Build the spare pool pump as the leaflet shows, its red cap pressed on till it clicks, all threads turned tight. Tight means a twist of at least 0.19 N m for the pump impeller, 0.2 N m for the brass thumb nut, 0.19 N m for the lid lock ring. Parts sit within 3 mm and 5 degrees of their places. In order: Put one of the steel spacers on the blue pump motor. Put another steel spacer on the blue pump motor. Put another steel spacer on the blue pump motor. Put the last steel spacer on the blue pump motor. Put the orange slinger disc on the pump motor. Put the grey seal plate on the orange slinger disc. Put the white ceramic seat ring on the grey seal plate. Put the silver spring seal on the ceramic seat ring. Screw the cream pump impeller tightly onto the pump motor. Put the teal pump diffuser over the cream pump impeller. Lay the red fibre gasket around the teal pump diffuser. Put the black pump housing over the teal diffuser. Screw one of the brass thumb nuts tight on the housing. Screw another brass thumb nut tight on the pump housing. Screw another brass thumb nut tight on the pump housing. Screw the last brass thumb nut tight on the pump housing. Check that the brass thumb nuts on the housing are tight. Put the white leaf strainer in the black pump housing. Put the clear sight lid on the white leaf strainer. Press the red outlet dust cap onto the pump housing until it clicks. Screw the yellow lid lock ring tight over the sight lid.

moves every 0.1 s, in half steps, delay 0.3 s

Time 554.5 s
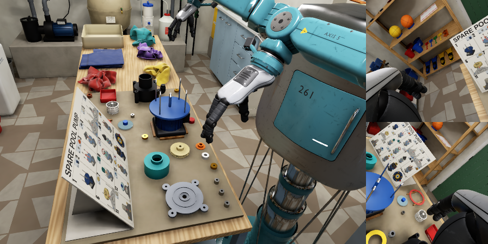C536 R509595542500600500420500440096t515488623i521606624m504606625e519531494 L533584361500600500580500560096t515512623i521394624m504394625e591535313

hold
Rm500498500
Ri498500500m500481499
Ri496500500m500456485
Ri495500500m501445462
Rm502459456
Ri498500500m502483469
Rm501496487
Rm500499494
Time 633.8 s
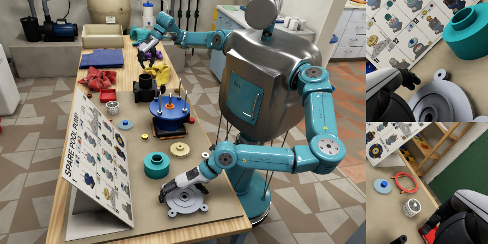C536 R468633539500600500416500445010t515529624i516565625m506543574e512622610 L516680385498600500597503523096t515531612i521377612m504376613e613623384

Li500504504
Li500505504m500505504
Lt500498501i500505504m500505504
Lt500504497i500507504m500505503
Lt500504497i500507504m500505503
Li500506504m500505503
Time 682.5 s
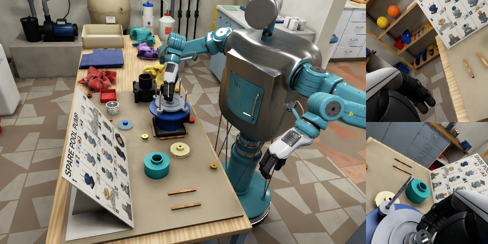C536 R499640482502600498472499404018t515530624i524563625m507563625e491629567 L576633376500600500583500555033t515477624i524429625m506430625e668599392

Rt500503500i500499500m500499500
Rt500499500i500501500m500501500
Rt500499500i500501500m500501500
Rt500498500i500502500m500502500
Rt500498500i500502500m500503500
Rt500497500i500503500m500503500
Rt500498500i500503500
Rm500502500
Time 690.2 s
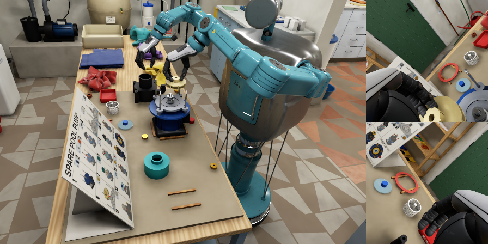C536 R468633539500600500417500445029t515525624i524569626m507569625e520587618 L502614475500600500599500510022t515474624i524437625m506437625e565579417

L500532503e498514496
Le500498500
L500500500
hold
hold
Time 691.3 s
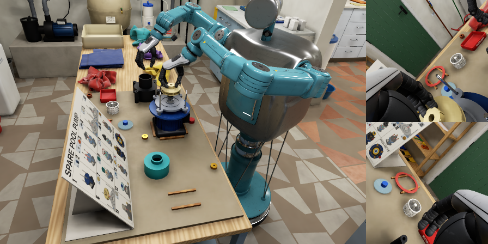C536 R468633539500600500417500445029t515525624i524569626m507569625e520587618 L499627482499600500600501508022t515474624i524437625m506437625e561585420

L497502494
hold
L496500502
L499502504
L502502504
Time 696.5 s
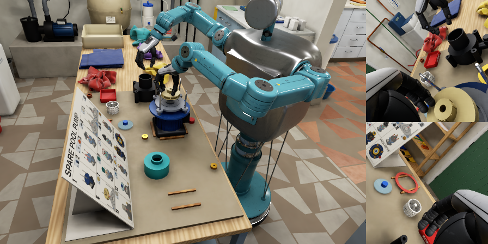C536 R468633539500600500417500445029t515525624i524569626m507569625e520587618 L497631477500600500585500448036t515479625i524428626m507429625e565595412

L481502545i501506499
L453500483
L452500440i500500499
L486500435i500499500
L522500458t494495499i500499500
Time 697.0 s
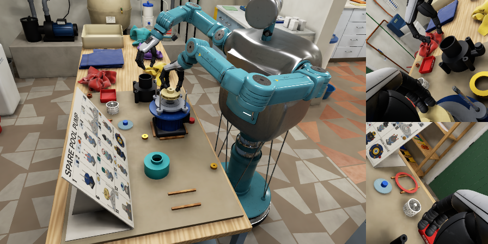C536 R468633539500600500417500445029t515525624i524569626m507569625e520587618 L499631486500600500585500448034t515478625i524429626m507428625e563593415

L550500516t499499500
L551500563
L517502573i501505500
L479502543i501506500
L453500483i500502500e491496516
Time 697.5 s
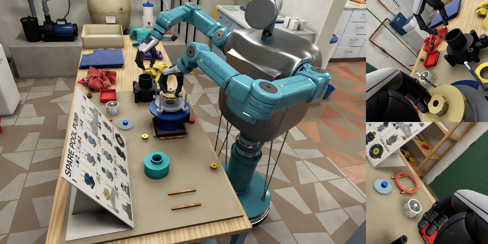C536 R468633538500600500417500445029t515525624i524569626m507569625e520587618 L502631481499600500586501449039t515478625i523424626m506424626e566594411

L454502441
L487500434i500499500
L524502457t494494499i500499500
L547500517t499498499
L549500565
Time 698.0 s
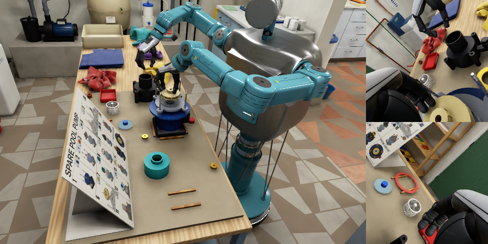C536 R468633539500600500417500445029t515525624i524569626m507569625e520587618 L496631478500600500585500448036t516480625i524429625m507428625e565594412

L519500574
L479500543i501506499
L453500483i500501499
L454502441i499500500
L487500434i500499500e521504465
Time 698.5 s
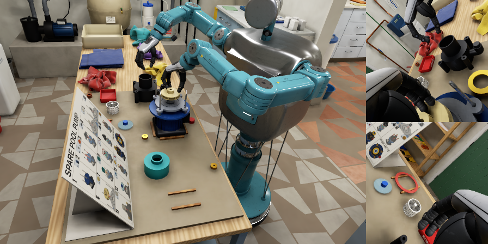C536 R468633539500600500417500445029t515525624i524569626m507569625e520587618 L501631487500600500585500448035t515478624i524428625m507428626e563594415

L522500458t494495500e527500459
L547500517t499498500e513492482
L551500563
L520502573i501504500
L479502543i500506500
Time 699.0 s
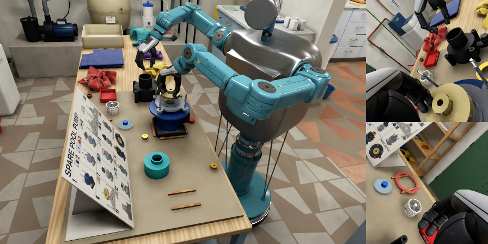C536 R468633538500600500417500445029t515525624i524569626m507569625e520587618 L499632476500600500586500448035t515478624i524427625m507428625e566595410

L450500484i500502500
L454502441
L487500434i500499500
L522500458t493495499i500499500
L549500518t498499500e513490482
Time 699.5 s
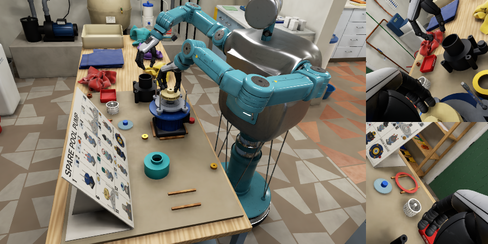C536 R468633539500600500417500445029t515525624i524569626m507569625e520587618 L497632484500600500585500448038t521482625i524429625m507428625e563594415

L549500565
L518502571t501500500
L480502542i500505500
L453500483
L452502442
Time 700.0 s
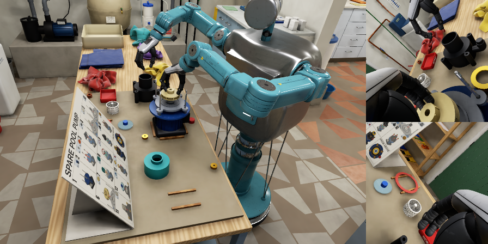C536 R468633539500600500417500445029t515525624i524569626m507569625e520587618 L503632485499600500585500448036t514478624i524427625m506427626e564593413

L486500435
L522500455t494497500i500502500m500501500
L550500516t498498500i500499500m499500500e515490481
L549500565t500499500m500499500
L519502574i501503499m500499500
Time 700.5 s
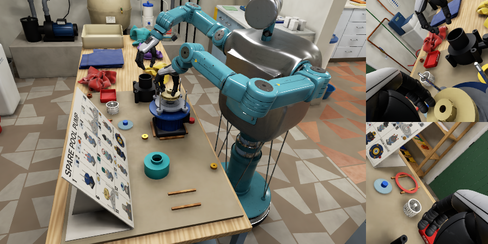C536 R468633539500600500417500445029t515525624i524569626m507569625e520587618 L497632477500600500585500448035t516479624i524429626m507428625e565595412

L481502545i501506499m501503499
L453500483i500502500
L454500441m500501500
L487500434t497499500
L524500457t494495499i500499500
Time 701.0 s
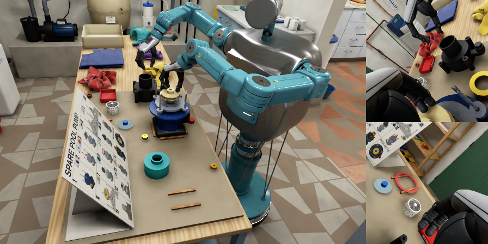C536 R468633539500600500417500445029t515525624i524569626m507569625e520587618 L498632485500600500585500448036t518479625i524429625m506428625e563594415

L547500517e513492482
L548500563e491482516
L519502574i501504499
L484502550i501506499
L474500519
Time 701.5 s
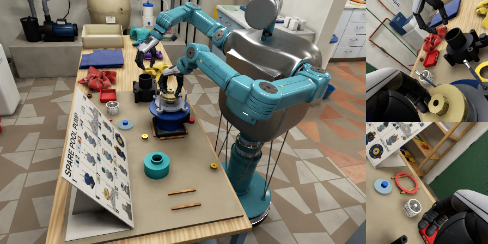C536 R468633538500600500417500445029t515525624i524569626m507569625e520587618 L502632481499600500586501449038t515478624i523424626m506425626e566593411

Li501500500
Li500499500
hold
L495500493
L477502466
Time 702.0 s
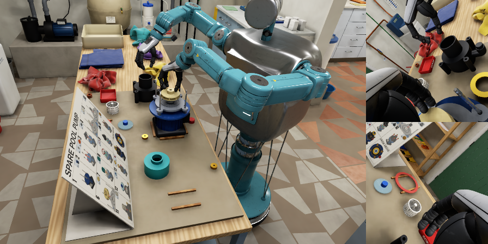C536 R468633539500600500417500445029t515525624i524569626m507569625e520587618 L499632488500600500585500448034t515477624i524429625m506428625e562593416

L465500438
L487500431
L521502454t493495500
L549502515t498498500
L549500565e491486513
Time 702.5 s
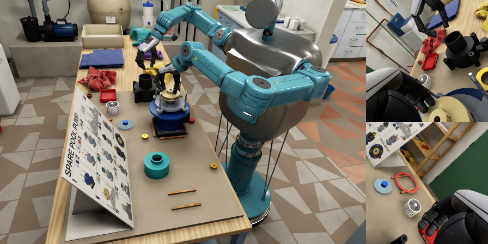C536 R469633539500600500417500445029t515525624i524569626m507569625e520587618 L496632480500600500585500448038t518481625i524428625m506428625e564595414

L519500574t501500500i501505500e475486536
L479500543
L453500483
L454502441
L486500435
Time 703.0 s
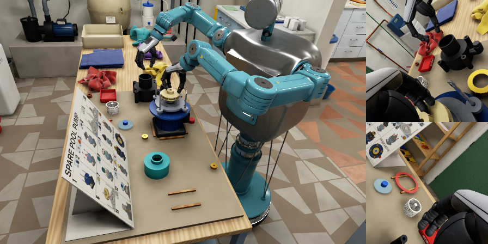C536 R468633539500600500417500445029t515525624i524569626m507569625e520587618 L502632486500600500585500448035t515478624i524428625m506427626e564593413

L521500457t494495499i500499500
L549500515
L551500563e493486510
L519502574t501500500i501504499e477488533
L479500543t501500500i501506499e475494539
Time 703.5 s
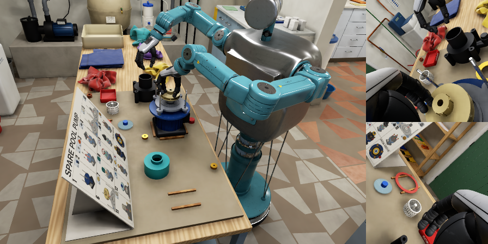C536 R468633538500600500417500445029t515525624i524569626m507569625e520587618 L500632477499600500586501449036t515478624i523424626m506428626e567595409

L453500483i500502500m501503499
L454502441m500501500
L486500435t497498500
L522500458
L550500516
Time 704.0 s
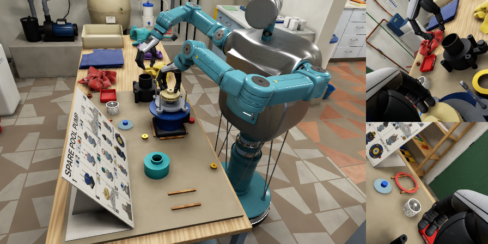C536 R468633539500600500417500445029t515525624i524569626m507569625e520587618 L496632481500600500585500448039t520482625i524429625m507429625e564595414

L551500563i500499500
L517502570i501505499
L481500545i501506499
L453500486i500502500m501503499e489496517
L452502442m500500499
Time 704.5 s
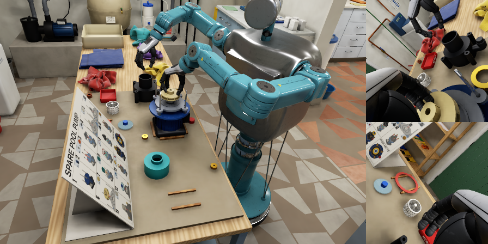C536 R468633539500600500417500445029t515525624i524569626m507569625e520587618 L502632485499600500586501448036t515478624i524427626m506427626e564594413

L486500435
L524500457t495494499i500499500m500499500
L550500516t499499500
L552500562500498500500
L536500558500486500500i501506499
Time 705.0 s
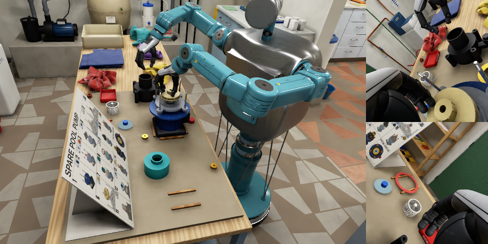C536 R468633539500600500417500445029t515525624i524569626m507569625e520587618 L497632477500600500585500448035t515479625i524429626m506428625e565595412

L515500528500468500500i500507499
L494500497500444500500i500502500m501507499
L483502489501428501500m500508499e484474529
L480502487500420503500i500499500m499510498e480470539
L481502482500422503500m498510498
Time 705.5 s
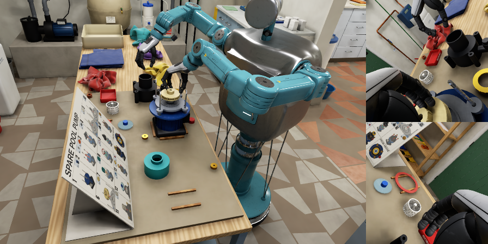C536 R468633539500600500417500445029t515525624i524569626m507569625e520587618 L504632485499600500595501470037t515478625i524429625m508423626e564592414

L485502489500438503500m499508498
L490502496499456504500t501498499m499506498
L493502499497476503500t501497499m500498500
Lm500496501
Lt501498500m500495501
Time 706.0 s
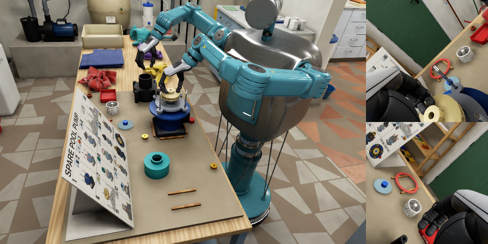C536 R468633539500600500417500445029t515525624i524569626m507569625e520587618 L499632482497600499596503528034t514480625i524428625m506433624e559587424

hold
Lt501497500i500502500m500502500
Lt501495500i500504500m500504500
Li500504500
Lt500496500i500504500m500504500
Lt500501500i500504500m500504500
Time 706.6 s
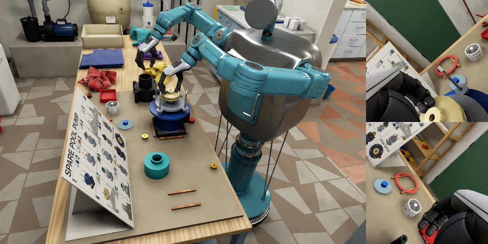C536 R468633539500600500417500445029t515525624i524569626m507569625e520587618 L499632482496600498595504532033t515477624i524429625m506430625e559587425

Lt500501500i500504500m500504500
Li500505500m500504500
Li500505500m500504500
Li500499500m500504500
Lt501487497i499505498m500504498
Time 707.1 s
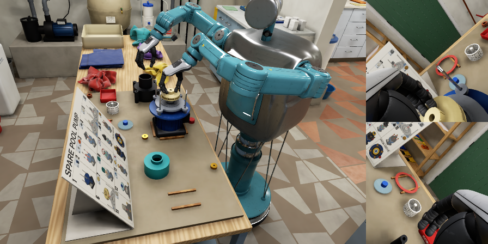C536 R468633539500600500417500445029t515525624i524569626m507569625e520587618 L499632482496600498595504532026t515476624i524435625m506436625e559587425

Lt502474492i498511496m499509495
Lt504464487i497517494m499514493
Lt504467487
Lt505467488i497517494m500515493
Li498518493
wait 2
L499502501500516500500
L499502501500532500500
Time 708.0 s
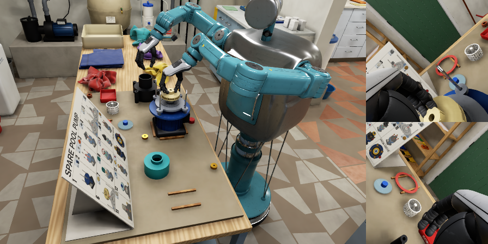C536 R468633539500600500417500445029t515525624i524569626m507569625e520587618 L499632482496600498595504532020t514473624i525438625m507438624e559587425

L499502501500538500500
L500502503500540500500
L500502503500540500500
L500502503500540500500t499467486e514508473
L502502504500540500500
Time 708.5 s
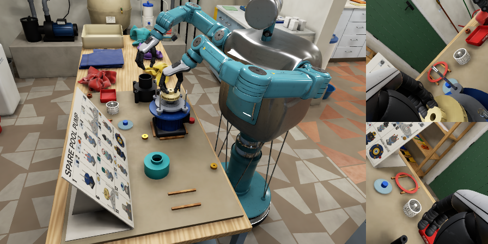C536 R468633539500600500417500445029t515525624i524569626m507569625e520587618 L499632481496600499600504507020t519474624i525438625m507440624e561589419

L502500504501538501500
L500500506501526501500t496468487m499512494
hold
Lt494468487m499511495
hold
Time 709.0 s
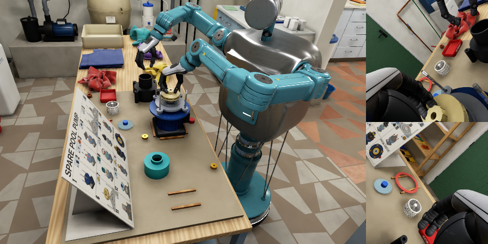C536 R468633538500600500417500445029t515525624i524569626m507569625e520587618 L499632481496600501597504477019t522473624i525437625m507441624e564591413

L503500506501504499500t493468487
L503500506500512500500
L500502506500520500500
Lt492468487
hold
L503500506500504500500
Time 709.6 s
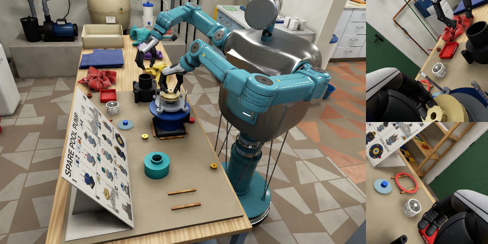C536 R468633539500600500417500445029t515525624i524569626m507569625e520587618 L499632481496600501596504472019t521473624i524436625m506441624e565592413

hold
L500500500500500500500t492468487
hold
hold
hold
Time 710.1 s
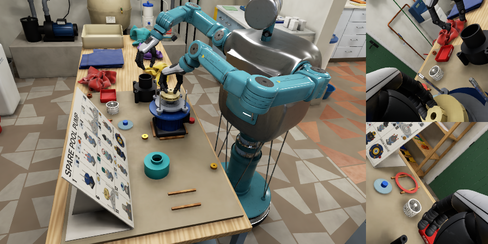C536 R468633539500600500417500445029t515525624i524569626m507569625e520587618 L499632481496600501595504468019t519472624i524437625m506441624e565592412

L502500504500498500500t495473490i497516495m500509496
L502500504500494500500t497488497i499507498m500504498
L502502504501492499500t501500500i500499500m500499500
L502502504501490499500t501501500
L502502504500490500500t501502500i500498500m500499500
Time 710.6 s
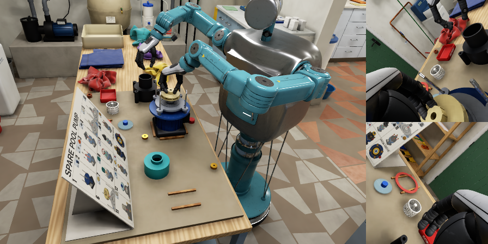C536 R468633539500600500417500445029t515525624i524569626m507569625e520587618 L499632481496600501596504472019t516473624i524436626m506441624e565592413

L502502504499490499500t501502500i500498500m500498500
L502502504499492499500t501504500i500496500m500495500
L500502503500496500500t500506500i500495500m500489500
Lt499506500m500489500
Lm500494500
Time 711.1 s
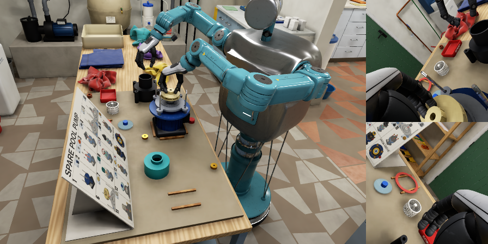C536 R468633539500600500417500445029t515525624i524569626m507569625e520587618 L499632482497600500598503481026t516476624i524433626m506437625e564591415

hold
Lt499503501
L500498497t498506501i500496500m500497501
L495478493t498512500i500491499m500492500
L487456485t499512500i500492500
L463444460t500503500
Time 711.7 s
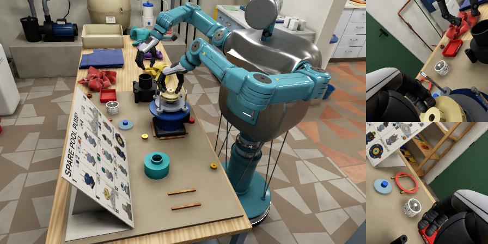C536 R468633539500600500417500445029t515525624i524569626m507569625e520587618 L499632482496600501598504481037t516480624i524429626m506427625e564591415

L441444434500502500500t501498500
L430448419500504500500t501496500
L433452411499504499500
L442462400499504499500e503488500
L456478391500504500500e505494491
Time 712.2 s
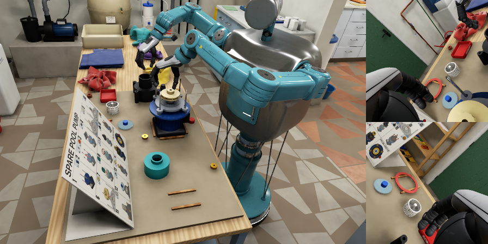C536 R468633539500600500417500445029t515525624i524569626m507569625e520587618 L490620471497600501598503480054t515489624i524420626m506420625e565587414

L479508388500504500500
L500536391
L517566404499502499500
L528586420499504499500
L534596431499504499500
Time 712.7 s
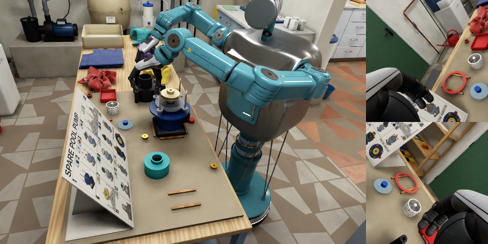C536 R468633539500600500417500445029t515525624i524569626m507569625e520587618 L478615446498600501597502477053t515487624i524420626m506420625e566587412

L536598435499504499500e549552453
L534598439e548548460
L533590443500504500500e543546469
L527572456
L519550468
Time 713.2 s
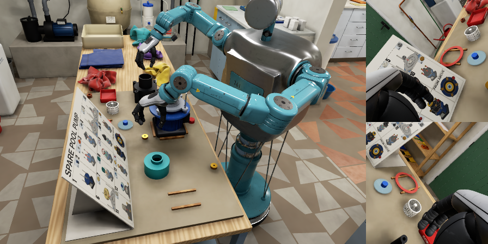C536 R468633539500600500417500445029t515525624i524569626m507569625e520587618 L487639423499600500596501473053t515487624i524420626m506420625e580604396

L509526484500500497500
hold
L500500500
hold
L500502500
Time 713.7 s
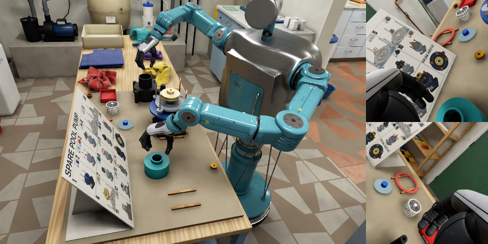C536 R468633539500600500417500445029t515525624i524569626m507569625e520587618 L492654414500600500596500472053t515487624i524420626m506420625e585610393

L497516506
L495534512
L493544513
L495548512
L496542507
